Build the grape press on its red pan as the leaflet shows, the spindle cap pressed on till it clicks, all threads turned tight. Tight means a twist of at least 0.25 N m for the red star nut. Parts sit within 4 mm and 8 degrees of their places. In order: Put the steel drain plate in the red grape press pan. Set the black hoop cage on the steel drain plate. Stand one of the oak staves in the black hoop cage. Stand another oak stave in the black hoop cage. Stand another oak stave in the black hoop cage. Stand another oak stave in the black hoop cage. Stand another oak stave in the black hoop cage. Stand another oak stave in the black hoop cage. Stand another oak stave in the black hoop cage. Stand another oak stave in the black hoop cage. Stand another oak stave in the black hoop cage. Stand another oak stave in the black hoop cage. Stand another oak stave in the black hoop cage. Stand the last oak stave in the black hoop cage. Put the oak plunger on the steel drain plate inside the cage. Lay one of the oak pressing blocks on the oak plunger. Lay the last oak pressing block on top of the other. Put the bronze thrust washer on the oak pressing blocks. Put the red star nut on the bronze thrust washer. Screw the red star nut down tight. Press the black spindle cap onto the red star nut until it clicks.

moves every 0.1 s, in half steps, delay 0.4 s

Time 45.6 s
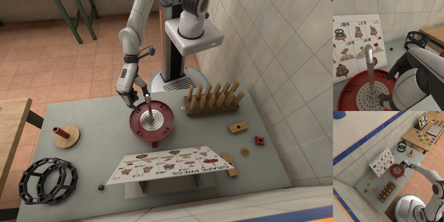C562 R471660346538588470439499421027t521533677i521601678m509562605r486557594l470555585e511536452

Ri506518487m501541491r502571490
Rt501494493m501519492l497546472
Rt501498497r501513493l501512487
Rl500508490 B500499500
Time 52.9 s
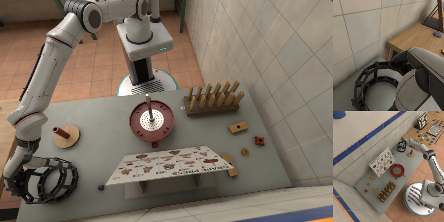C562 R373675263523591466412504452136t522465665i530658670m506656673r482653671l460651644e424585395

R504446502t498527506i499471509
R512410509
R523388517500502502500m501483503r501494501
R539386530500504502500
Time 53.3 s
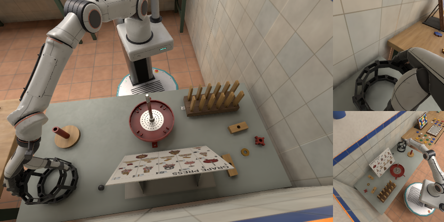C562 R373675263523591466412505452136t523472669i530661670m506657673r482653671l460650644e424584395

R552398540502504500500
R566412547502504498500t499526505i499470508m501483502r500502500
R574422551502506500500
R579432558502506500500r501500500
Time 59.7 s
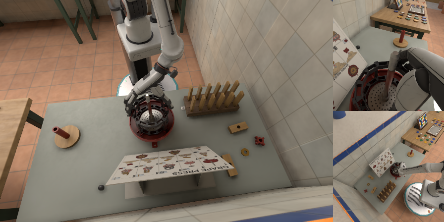C562 R480661338511589456401505486136t523463663i530668664m506667666r482662665l460660636e472533441

Rl499505495
hold
R500494502l499505495
R500478500l499505495
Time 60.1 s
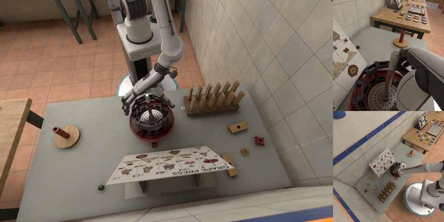C562 R480662338511589456401505486136t521459661i530673659m506674660r482674656l461663634e472534441

R500460500
R500446500l499505496
R498444500
R500452500
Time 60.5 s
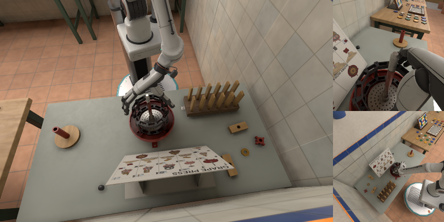C562 R480659338511589456401505486136t521459661i530673659m506674660r482674656l460665632e471533442

R500470500
R500488500
hold
hold
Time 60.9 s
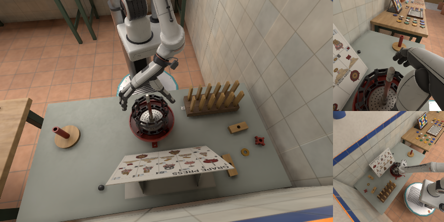C562 R480648338510589456401505486136t521459661i530673659m506674660r482674656l459669628e468530449

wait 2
Rt500503502i501497504m500498502r500498501
Rt500510507i502486511m501493506r499467509l500490509
Rt500517511i503488512m502485512r500413495l504447524
Rt501520511i503488510m503482513r503398458l509400501
Rt501516507i502486507m502483510r505428436l510404453
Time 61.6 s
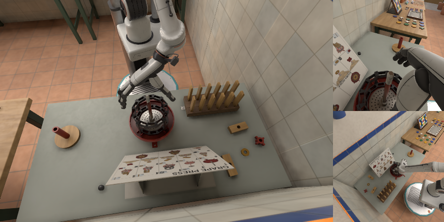C562 R480646338510589456401505486136t521459661i530673660m506673661r482674656l459669628e468530450

Ri500488505r503475452l507449435
Rt500503501r501495477l501491462
Rm500499501l501500492
R500502502t499509502i500494502m500497501r500499495l501500496
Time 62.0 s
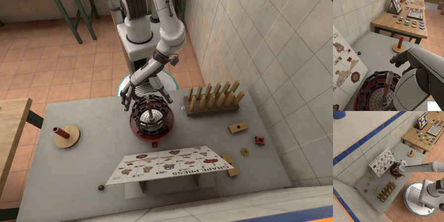C562 R480646338511589456401505486136t522479673i534658673m509656674r484570632l465582642e468530450

R504502510t500514501i500489501m500491500
R509502518502500500500t500516501i500487501m500488500
R513502525t500512500i500491499m500488500
R513504525502500502500t500512500i500490499m500488500
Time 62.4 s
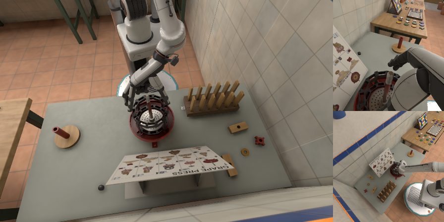C562 R480646338510589456401505486136t522485675i533649677m509649678r486558596l470555589e468530450

R515504529504500502500t500513500i500489500m500488500
R520504533t500513500i500488500m500488500
R524504537504500500500t500511500i500487500m500488500
R526506539504500500500t500510500i500488500m500488500
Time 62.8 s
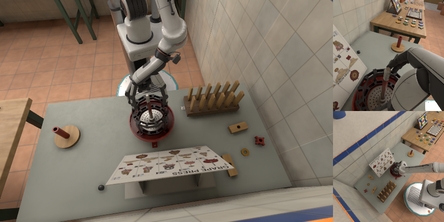C562 R482646342510590457401504486109t522504677i533633678m509635678r486557593l470555585e468530452

R528506537506500502500t500509500i500488500m500488500
R530506535t500508500i500488500m500488500
R532506534506500500500t500508500i500488500m500488500
R534506534506500500500t500509500i500488500m500488500
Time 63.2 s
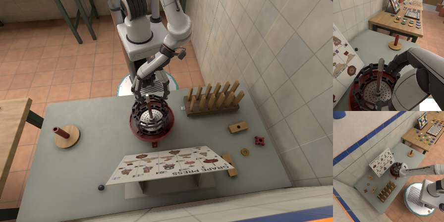C562 R487647349509591459401504486077t522519677i533616678m509618678r486557593l470555585e468529454

R539504528506500500500t500509500i500488500m500488500
R541506524506500502500t500510500i500495500m500489500
R541506520506498502500t500509500i500495500m500495500
R545506516506498500500t500503500m500497500
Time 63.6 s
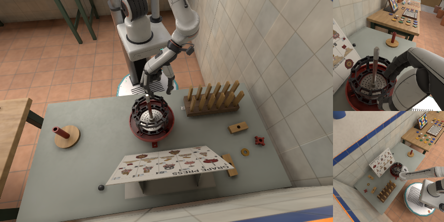C562 R494648357508592462401503487050t522530677i533601678m509603678r486557593l470555585e470529455

R545506512506500500500t500501499i500498499m500498499
R546506506506500500500t500509497i500495498m500494498r500500498l500500498
R546506500504500500500t500501500i500499500m500499500r500500501l501500500
R546506496504500500500t500507499i500496500m500497499r500500499l500500498
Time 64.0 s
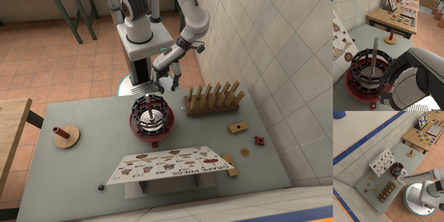C562 R503649362506594466401501486028t522541677i533591678m509591678r486557593l470555585e474530454

R548506494504498500500t501514496i499493498m500494497r500500496l501500496
R546506492504498500500t500498501i500502501m500502501r500500501l500500501
R545506488504500500500m500505502
R545508486504500500500r500500503
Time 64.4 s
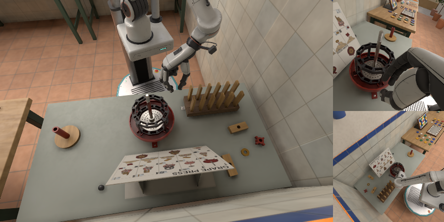C562 R513650363505595469401501487021t522545676i533588677m509587677r486557593l470555584e481533450

R543508486504500500500
R539510488
R531512489t500499500
R522514493502498500500
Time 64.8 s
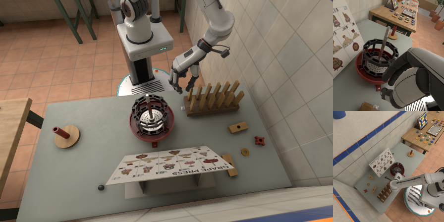C562 R523651361504596472401500487022t522545676i533589678m509589678r486557594l470555585e488537445

R516514495
R516514495
R510510496
hold
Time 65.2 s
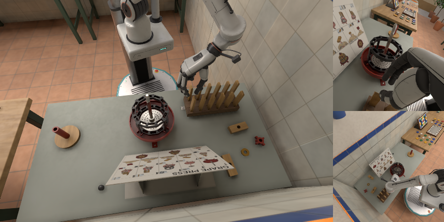C562 R531653359503596474401500487025t522544676i533589678m509589678r486557594l469555585e493541441

hold
hold
hold
hold
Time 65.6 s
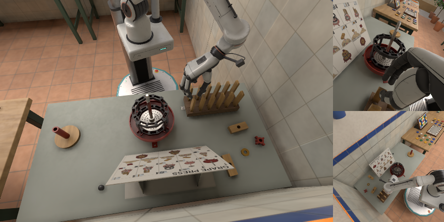C562 R534655358503597474401500486025t521543676i533589678m509590678r486557594l469555585e496542440

R498500500
hold
R498500500
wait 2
R498518500500502500500t500502500i500497500m500498500
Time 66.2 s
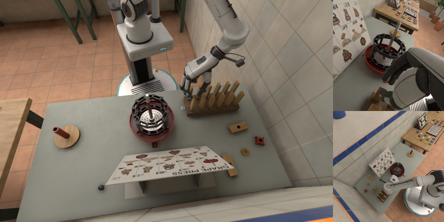C562 R534655358503597474401500486025t521543676i533589678m509590678r486557594l469555585e495542440

R500534498t500505500i500494500m500495500
R500540498i500494499
R500536500t500504500i500493499m500495500
R498524502t500504500i500495500m500495500
Rt500504500i500496500m500495500
Rt500504500i500495500m500495500
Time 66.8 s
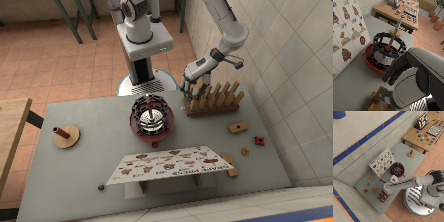C562 R534659357503597474401500487018t522547676i533585678m509586678r486557594l470555585e497544438

Rt500504499i500498499m500498499l501500499
Rt501515495i499494497m500495497r500501497l501501497
Rt502525491i497490496m499490495r500500496l501500496
R498498500t502526490i497487495m499488494r500500496l501501496
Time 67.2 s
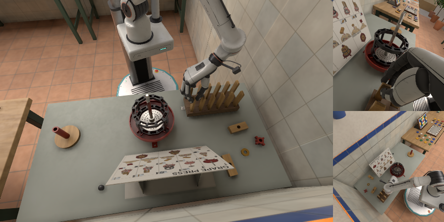C562 R534663357503597474401500487009t522550677i534580678m509581678r486557594l470555585e498545437

R498478500t502526490i497486495m499487494r500500496l501501496
R500452500r500500496l501501496
R498426500r500501496
R496410500r500501496l500501497
